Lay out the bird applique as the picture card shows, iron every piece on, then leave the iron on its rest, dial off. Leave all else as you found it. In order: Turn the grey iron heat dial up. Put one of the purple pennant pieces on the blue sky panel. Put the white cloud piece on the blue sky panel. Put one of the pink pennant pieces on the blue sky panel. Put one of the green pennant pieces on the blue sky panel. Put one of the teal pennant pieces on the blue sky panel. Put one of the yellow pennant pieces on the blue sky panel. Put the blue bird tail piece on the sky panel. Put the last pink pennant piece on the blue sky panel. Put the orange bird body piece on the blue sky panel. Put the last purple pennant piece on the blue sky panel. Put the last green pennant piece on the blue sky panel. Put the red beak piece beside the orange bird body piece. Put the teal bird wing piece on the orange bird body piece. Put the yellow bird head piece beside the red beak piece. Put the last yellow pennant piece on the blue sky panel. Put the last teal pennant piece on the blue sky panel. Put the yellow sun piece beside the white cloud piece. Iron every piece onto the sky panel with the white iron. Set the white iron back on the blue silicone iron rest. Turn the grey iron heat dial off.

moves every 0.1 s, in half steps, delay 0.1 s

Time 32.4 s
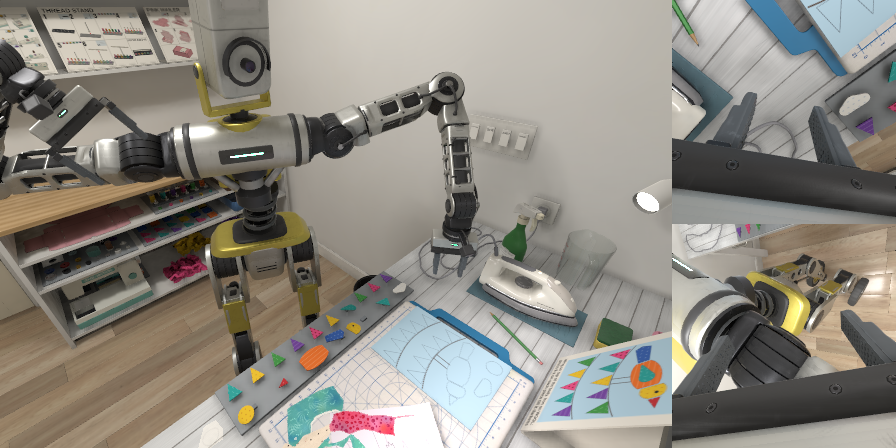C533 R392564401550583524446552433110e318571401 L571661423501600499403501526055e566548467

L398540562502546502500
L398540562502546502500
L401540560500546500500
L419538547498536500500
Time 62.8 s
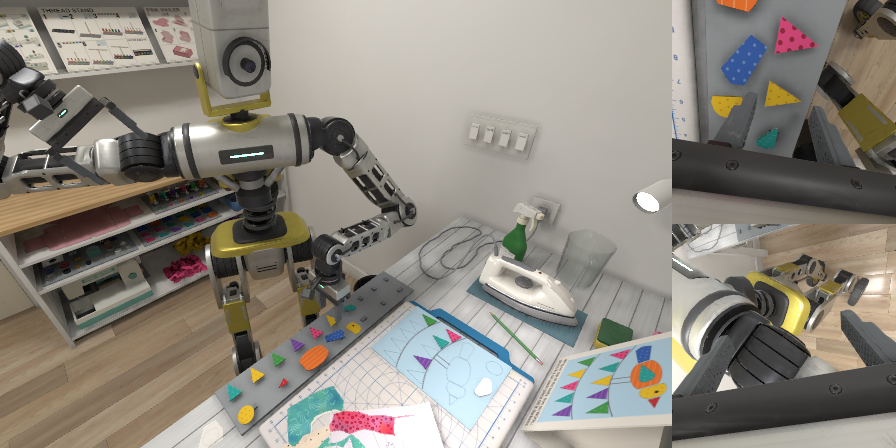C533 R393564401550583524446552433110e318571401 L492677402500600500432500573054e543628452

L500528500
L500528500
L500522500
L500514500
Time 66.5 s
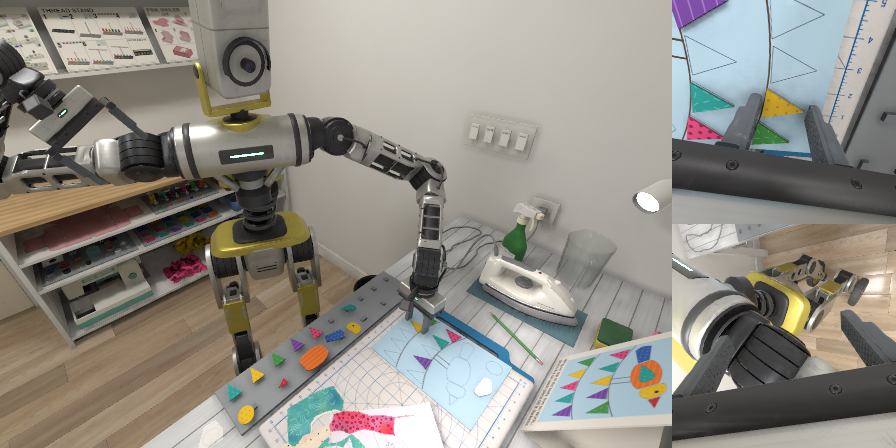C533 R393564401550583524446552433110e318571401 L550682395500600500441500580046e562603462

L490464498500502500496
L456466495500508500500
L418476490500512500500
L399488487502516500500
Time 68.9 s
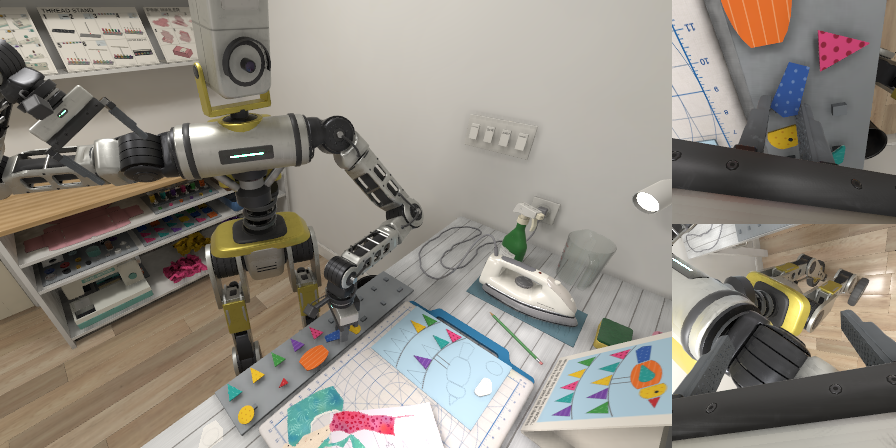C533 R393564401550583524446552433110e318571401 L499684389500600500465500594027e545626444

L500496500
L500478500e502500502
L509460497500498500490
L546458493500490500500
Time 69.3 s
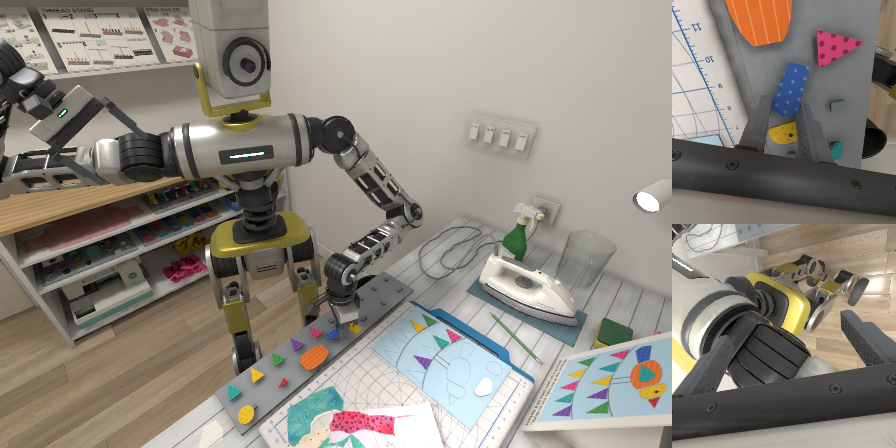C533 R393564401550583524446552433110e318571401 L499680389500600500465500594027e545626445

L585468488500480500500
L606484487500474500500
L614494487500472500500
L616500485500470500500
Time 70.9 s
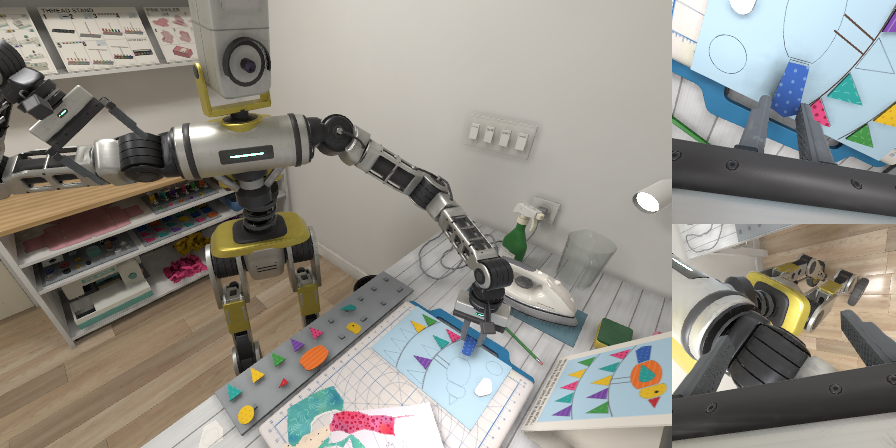C533 R393564401550583524446552433110e318571401 L580677379500600500414500550027e560608447

hold
L500512500502504500500
L500524500502506500500
L498520500
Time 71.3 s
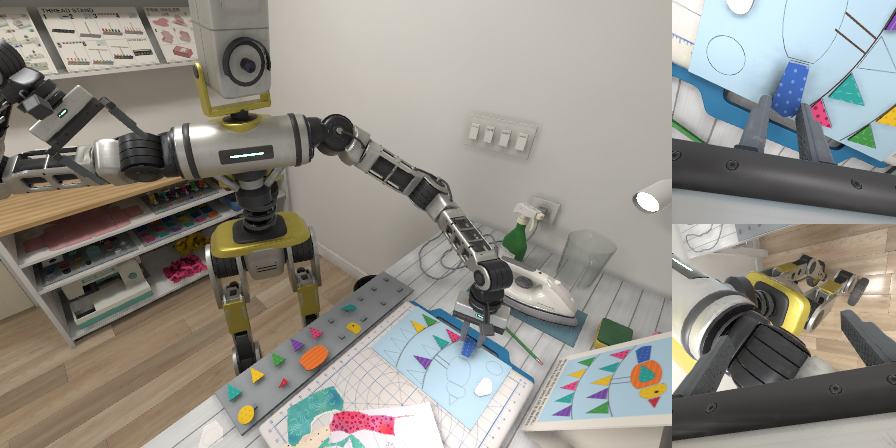C533 R392564401550583524446552433110e318571401 L580679379500600500415500552027e559609446

L500510500
L500504500
L500502498498500500510
L500502500500500500507
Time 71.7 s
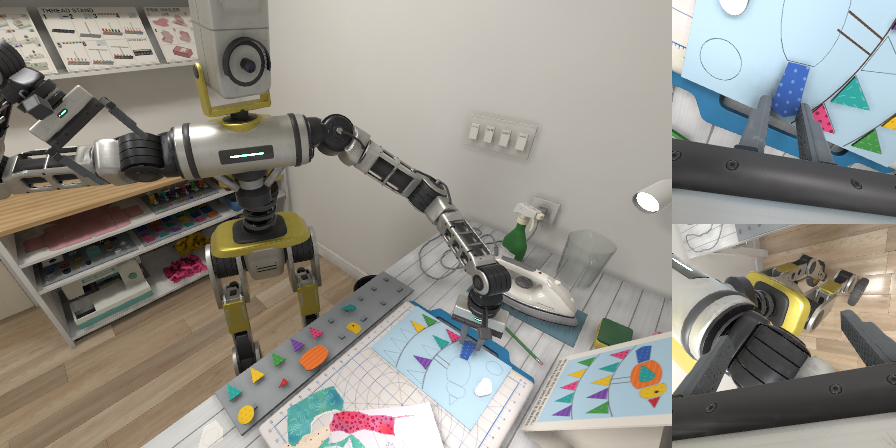C533 R392564401550583524446552433110e318571401 L580681378500600500415500553034e559610446

hold
hold
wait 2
L498496500500500500520
L494478501
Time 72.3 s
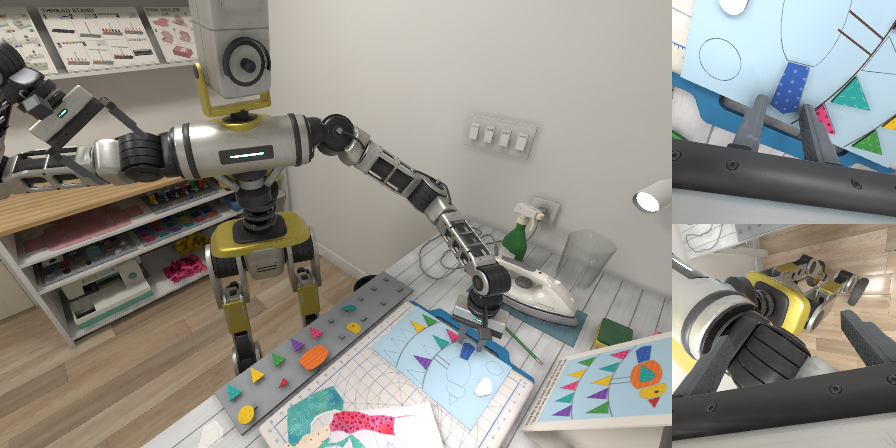C533 R393564401550583524446552433110e318571401 L580681379500600500415500553034e559610445

L481462503
L442468508500504500500
L403486512500508500500
L384496515500510500500
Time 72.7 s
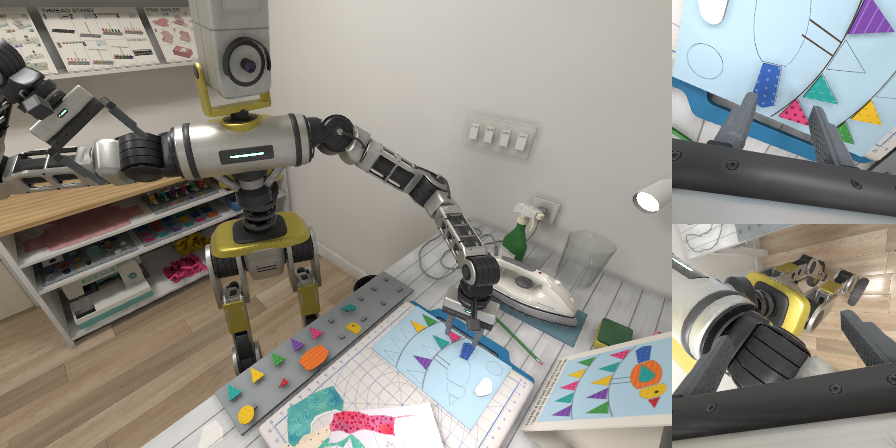C533 R393564401550583524446552433110e318571401 L570675380500600500416500554054e560608449

L380500516500510500500
L380500516502510500500
L380500516502510502500
L380502514500510502500
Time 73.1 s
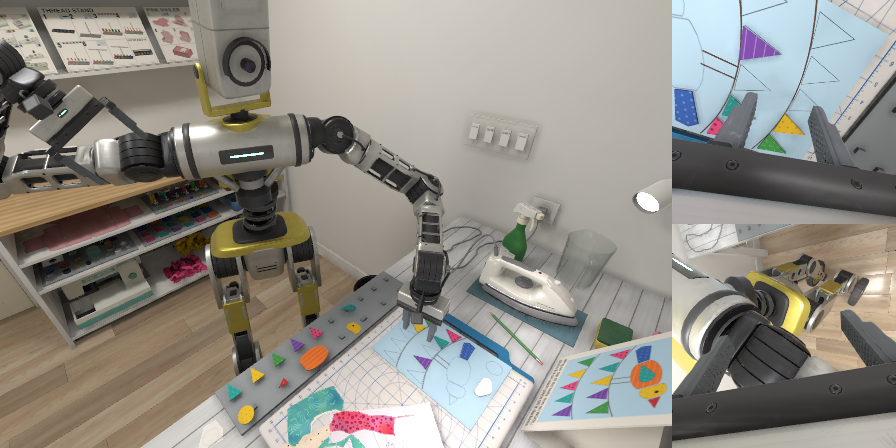C533 R393564401550583524446552433110e318571401 L544675383501600500421500561054e559611453

L380502514500508502500
L380500516502508500500
L380500514502510500500
L380500514500510500500
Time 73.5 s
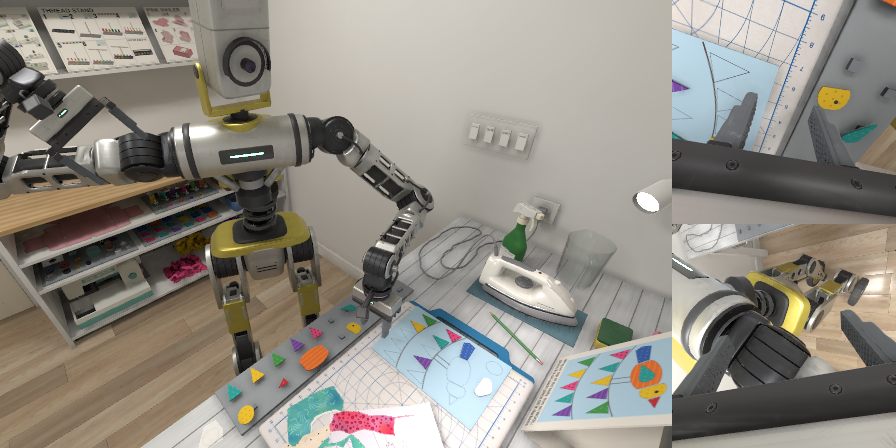C533 R393564401550583524446552433110e318571401 L517675387500600501425500566054e553618450

L382500515500510500500
L382500515500508502500
L388502514500508502500
L415512512500508500500
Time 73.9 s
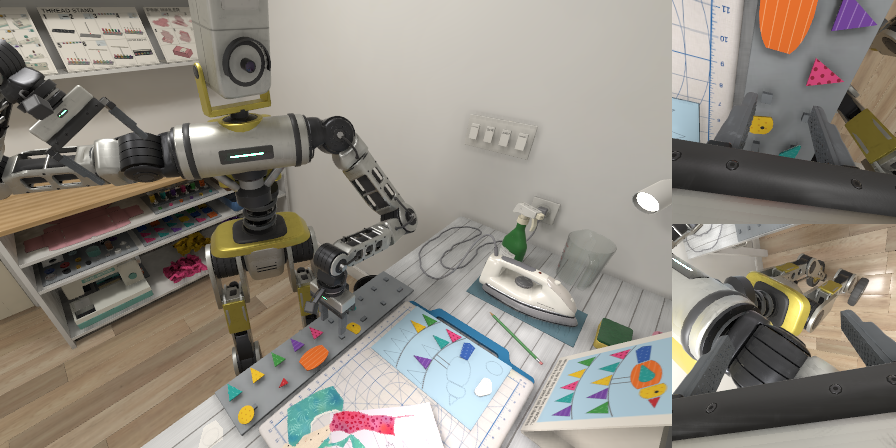C533 R393564401550583524446552433110e318571401 L491675390500600500430500571054e541629443

L448518507
L475514504
hold
hold
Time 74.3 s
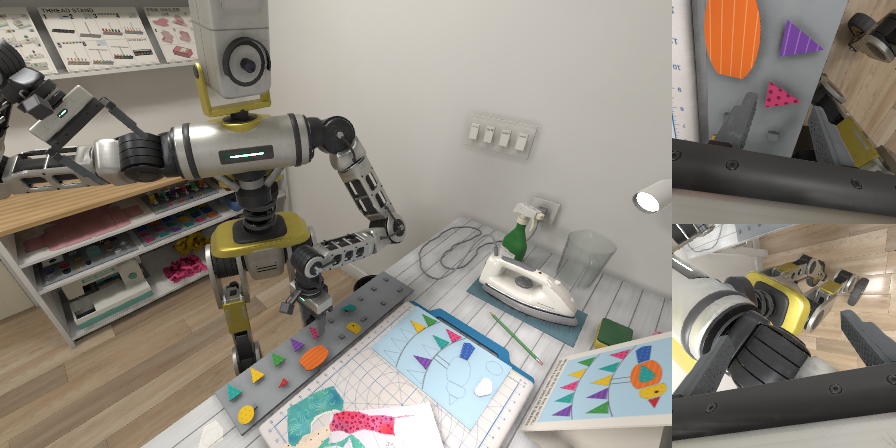C533 R393564401550583524446551433110e318571401 L480678391500600500431500573054e533634440

hold
hold
L502512500
L502526500
L502528500
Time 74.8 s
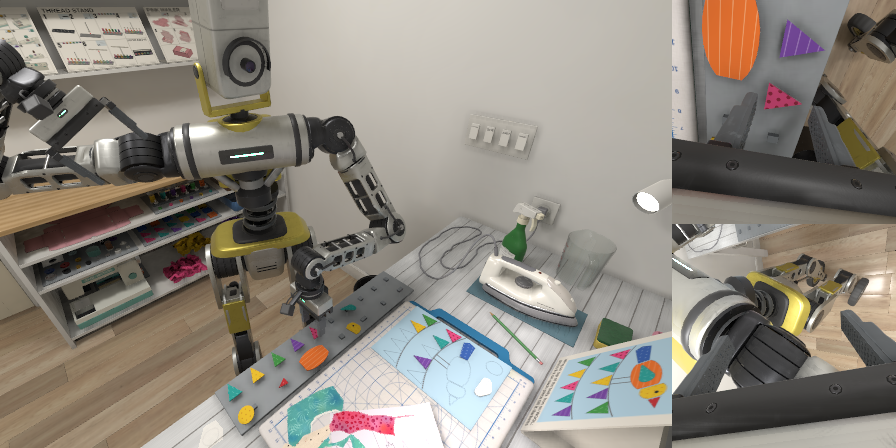C533 R393564401550583524446552433110e318571401 L481680391500600500432500573054e533634441

L500522500
L500512500
L500506500500500500482
hold
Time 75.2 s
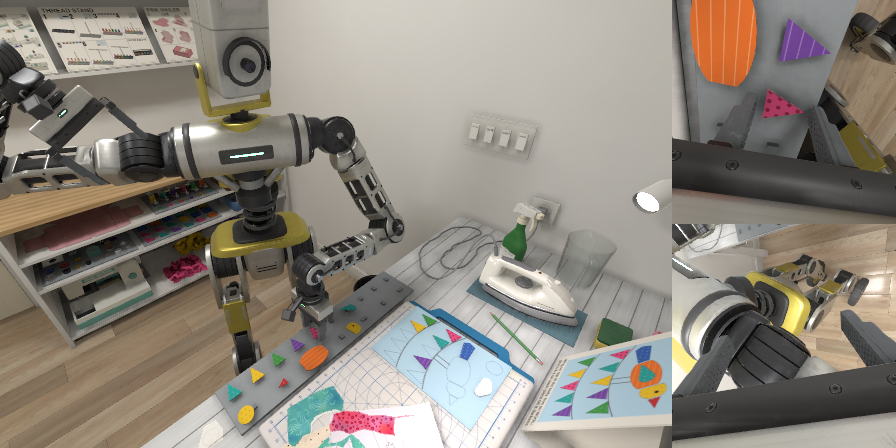C533 R393564401550583524446552433110e318571401 L481684391500600500431500573046e533634441

hold
L500500500500500500495
L500494500
L502474500500500500495
L512454500
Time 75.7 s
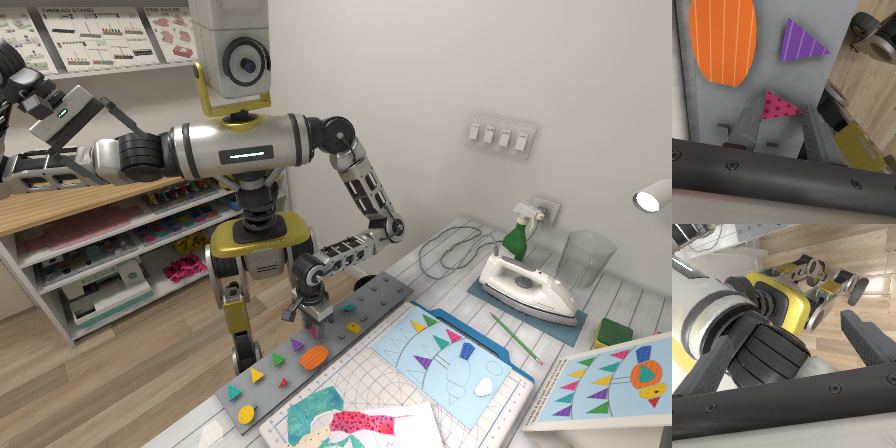C533 R393564401550583524446552433110e318571401 L481683391500600500432500573039e533634441

L555458497
L600474497
L622488496
L627496495
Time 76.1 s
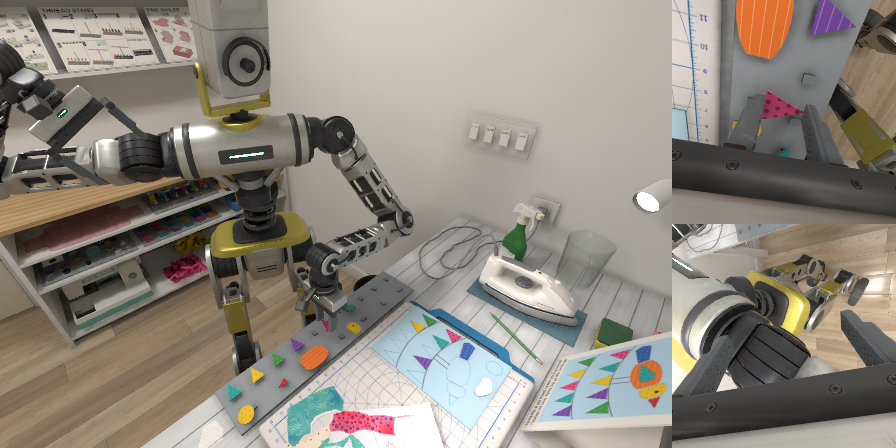C533 R393564401550583524446552433110e318571401 L496675391500600500432500573039e546625446

L629500495
L629500495
L629500495500500500500
L620504496
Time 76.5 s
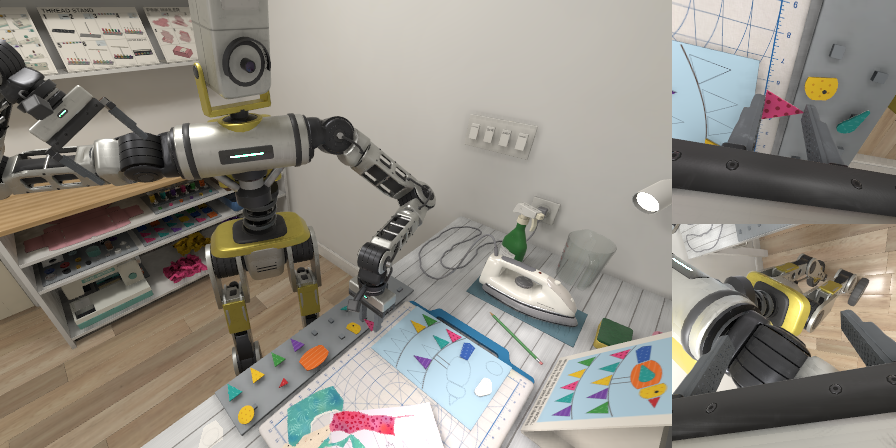C533 R392564401550583524446552433110e318571401 L521675390500600500432500573039e555615453

L590516497
L553528499
L524520500
hold
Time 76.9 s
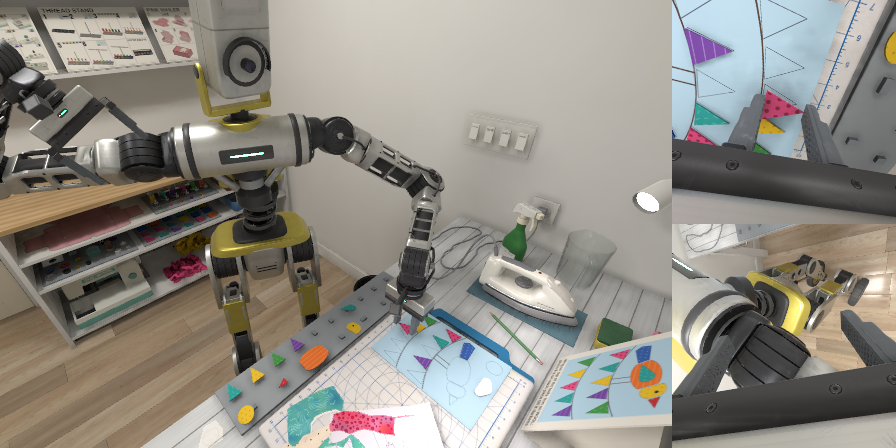C533 R393564401550583524446552433110e318571401 L542679389500600501432499573039e560608457

hold
hold
L498512500500498500500
L496520499500496500500
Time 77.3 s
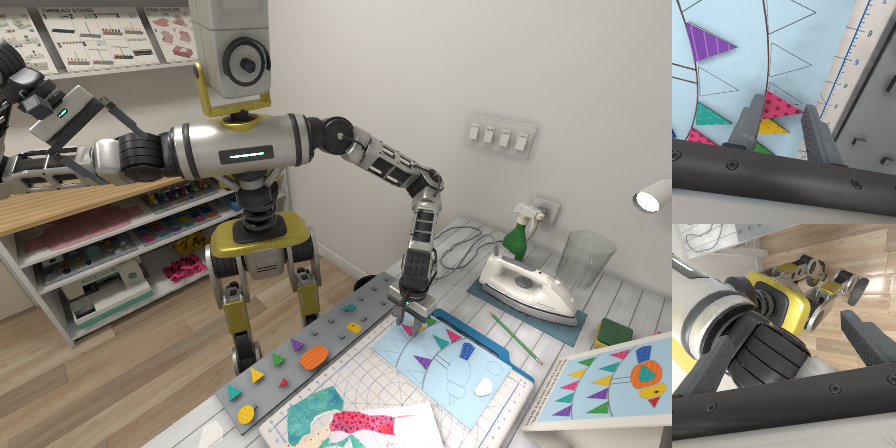C533 R392564401550583524446552433110e318571401 L542679389500600500431500573039e560608457

L496518499
L498510500
hold
L500502500500500500510
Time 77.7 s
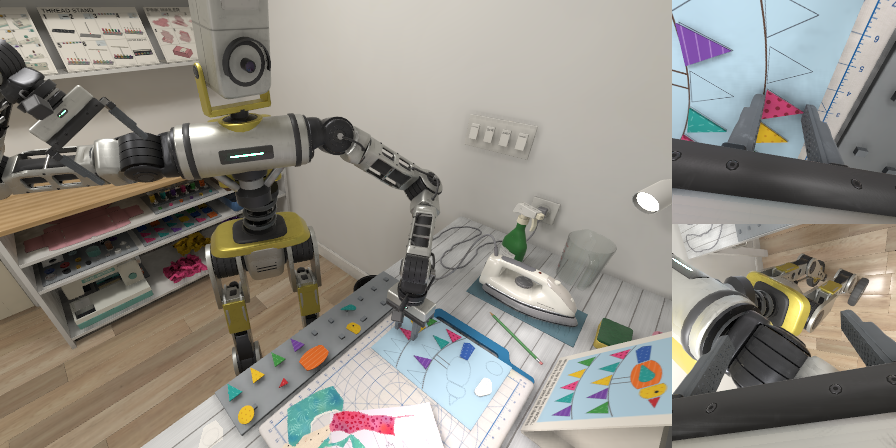C533 R393564401550583524446552433110e318571401 L542682389500600500430500572039e559610457

L500502500500500500507
hold
hold
L500496500
L496474499
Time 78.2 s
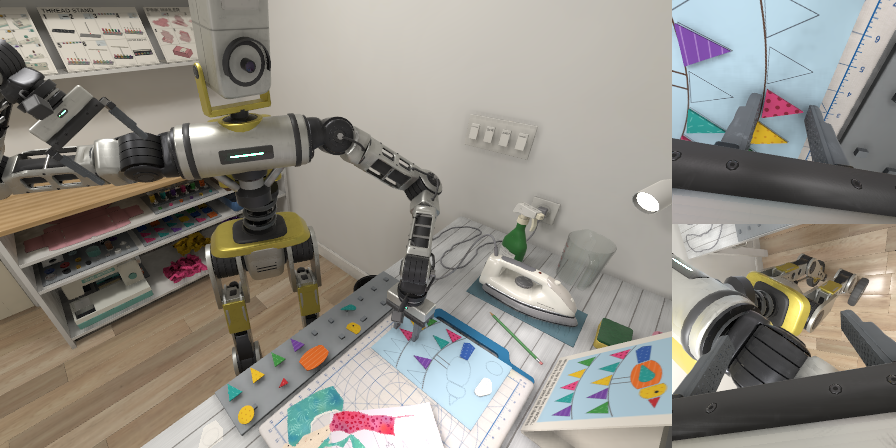C533 R393564401550583524446552433110e318571401 L542683389500600500430500572046e559610457

L483456495500500500515
L442464482
L401480471
L382492466
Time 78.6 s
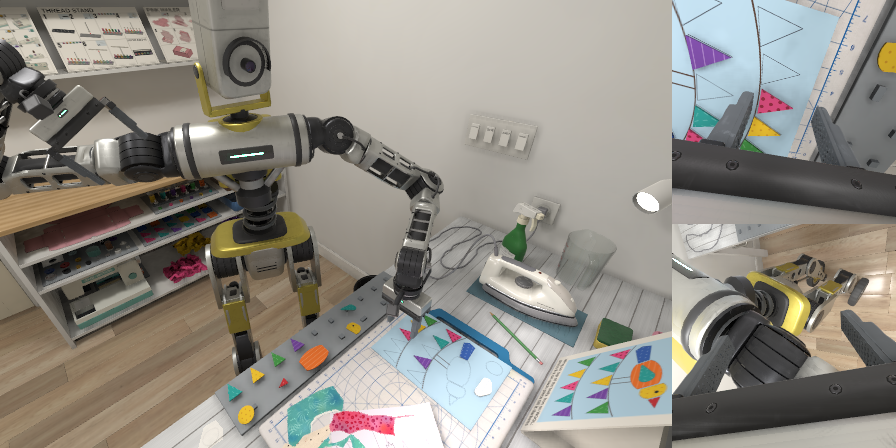C533 R393564401550583524446551433110e318571401 L533675387500600500430500572061e557614452

L380498464
L380500464500502500500
L378500465
L378500465
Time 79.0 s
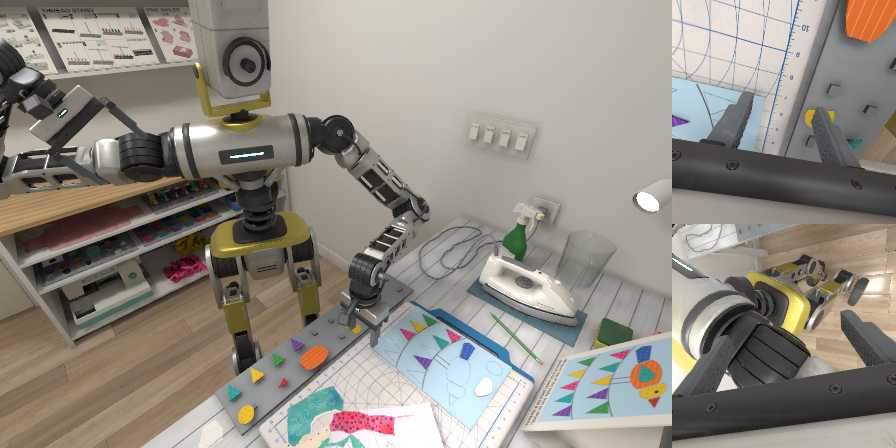C533 R393564401550583524446551433110e318571401 L506675379500600500431500572061e543626437

L386502467
L413512475
L444518484
L475514492
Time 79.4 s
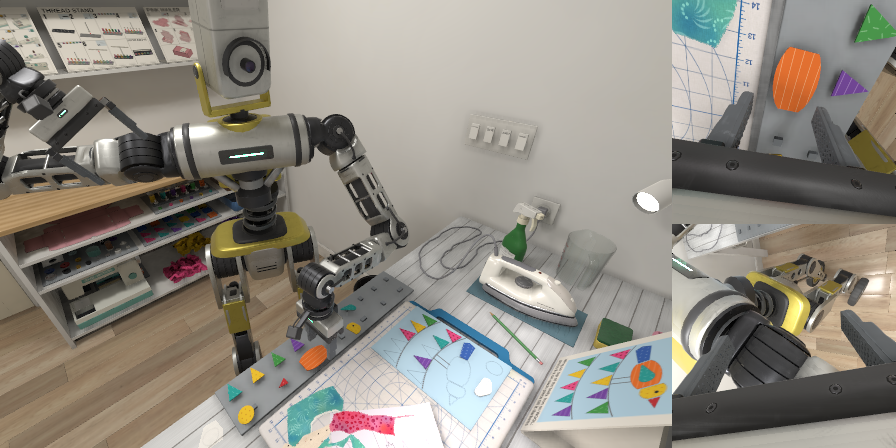C533 R392564401550583524446552433110e318571401 L485676373500600501431500572061e531630427

hold
L500500500
hold
L502502500
L502514500
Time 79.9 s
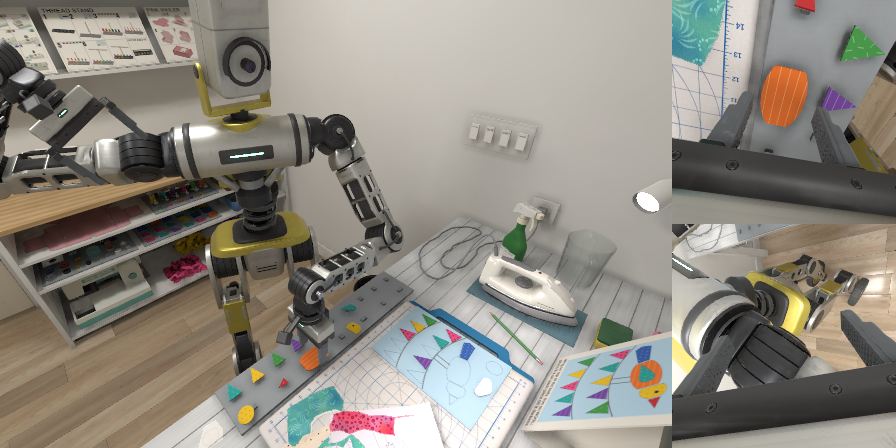C533 R392564401550583524446552433110e318571401 L482678372500600500431500572061e529631426

L504526501498502500500
L502526500
L500522500
L498514500
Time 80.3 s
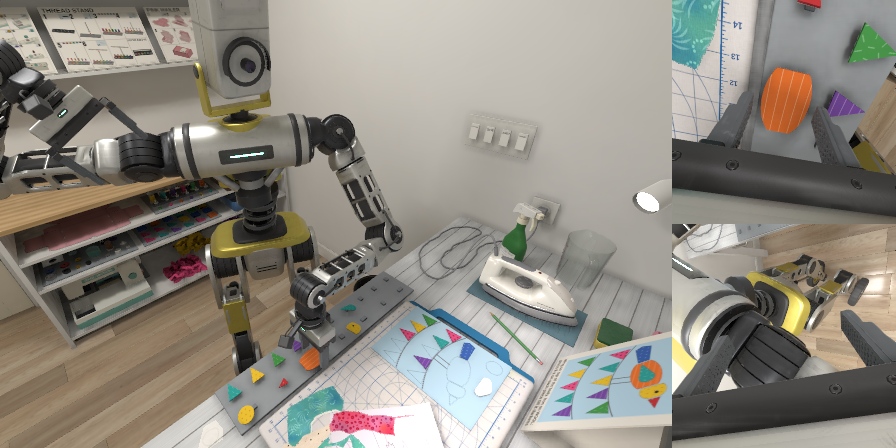C533 R393564401550583524446552433110e318571401 L482682372500600499432501573061e529632427

L500506500500500500484
hold
hold
hold
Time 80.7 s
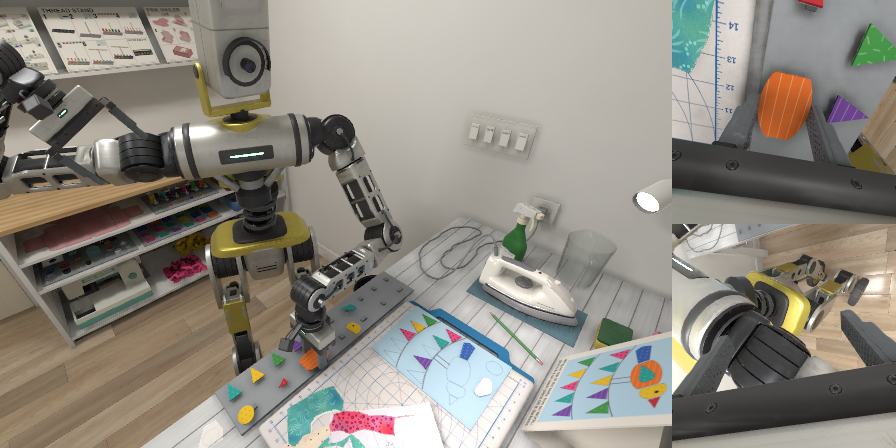C533 R393564401550583524446552433110e318571401 L482684372500600500432500573049e528632427

L500496500
L502474500500500500495
L510454500
L552458494502496500500
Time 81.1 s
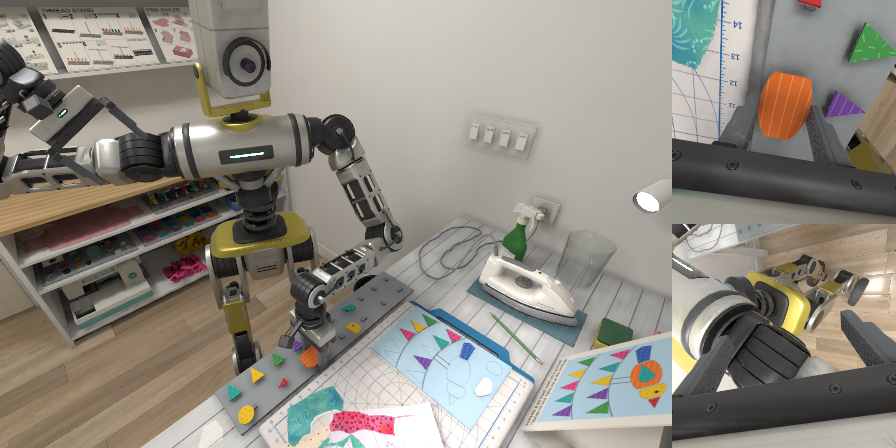C533 R392564401550583524446552433110e318571401 L483680372500600499432501573049e529632427

L595474488502490500500
L616486485500490502500
L622496486500490500500
L624500486500488500500
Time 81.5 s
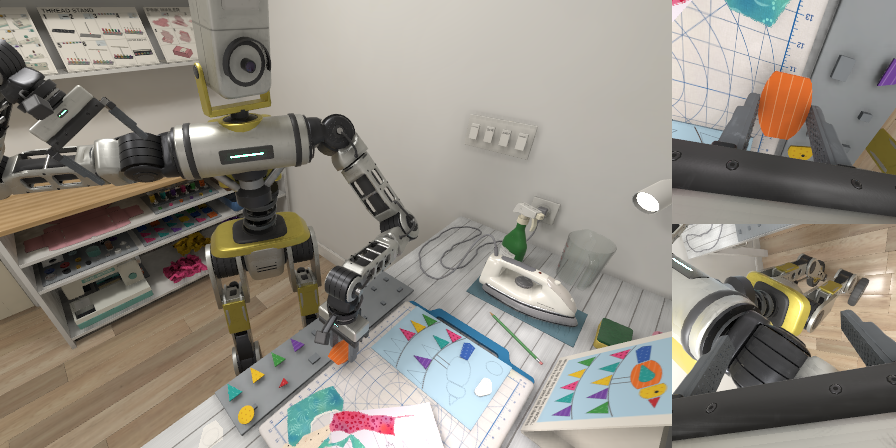C533 R393564401550583524446552433110e318571401 L503675369499600500427500569049e539627430

L624500484498488500500
L624500484498490498500
L624500486500490498500
L624500486500488500500
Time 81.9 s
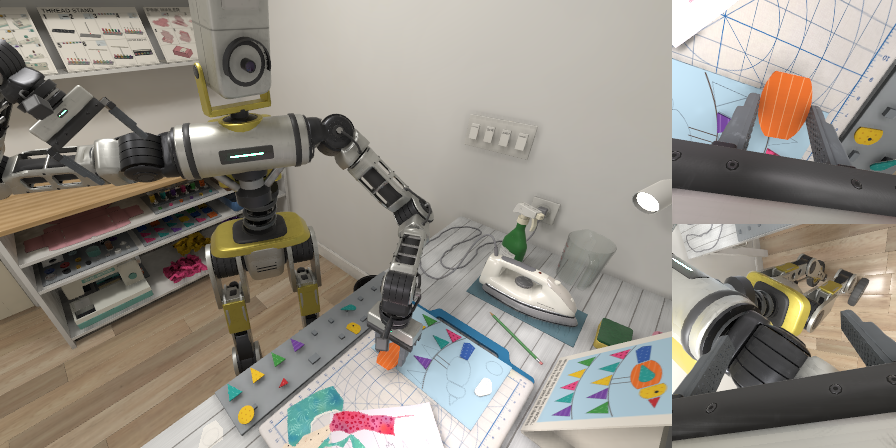C533 R393564401550583524446552433110e318571401 L531675366500600500422500562049e549620436

L622500484500488500500
L622500486500490500500
L616502487498490498500
L585516490498492498500
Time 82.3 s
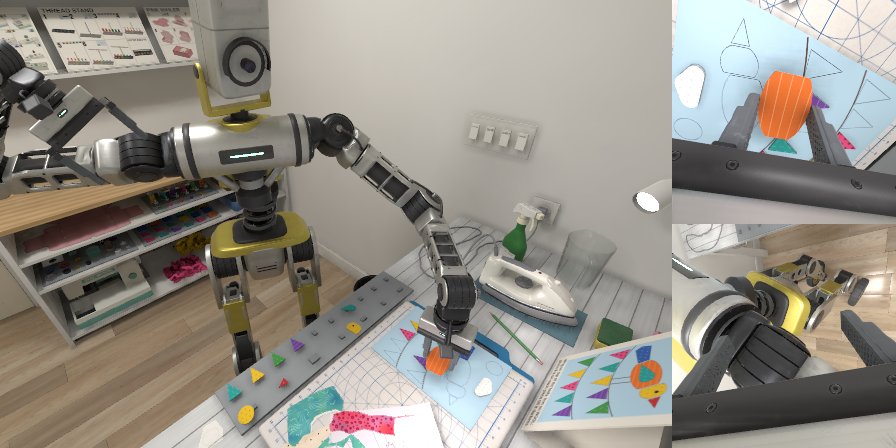C533 R393564401550583524446552433110e318571401 L559675363499600500417499555049e554614435

L548528494
L521520497
L504506499
hold
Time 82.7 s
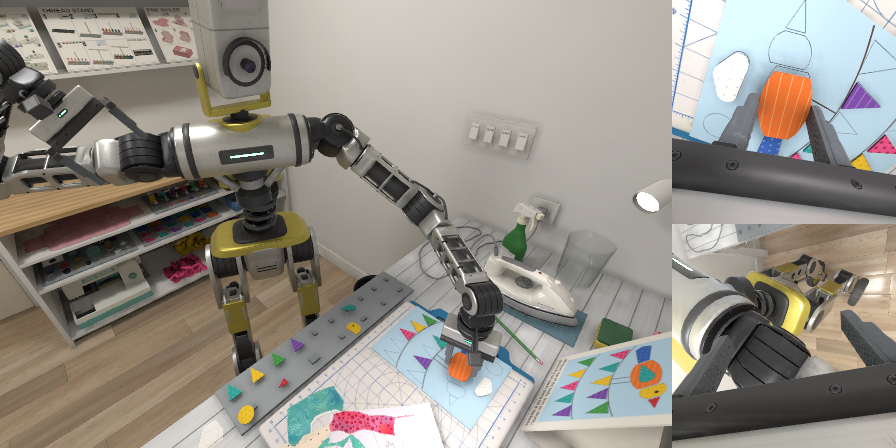C533 R393564401550583524446552433110e318571401 L568679362500600500415500553049e553613432

hold
L498512500
L498520500502498500500
L500518500
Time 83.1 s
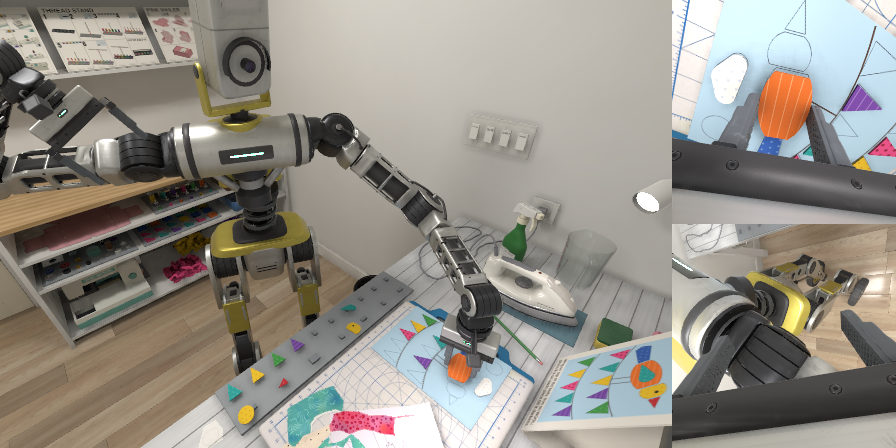C533 R393564401550583524446552433110e318571401 L568681362500600500415500553049e553613431

L502510500
hold
L498502500500500500510
L498500500500500500507
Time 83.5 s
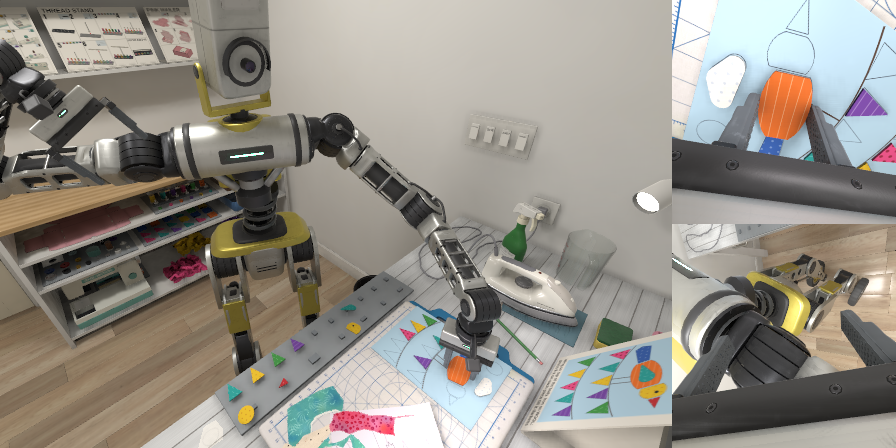C533 R393564401550583524446552433110e318571401 L568682362500600500415500552050e552614431

hold
hold
L500496500
L496476501
L485458504500502500500
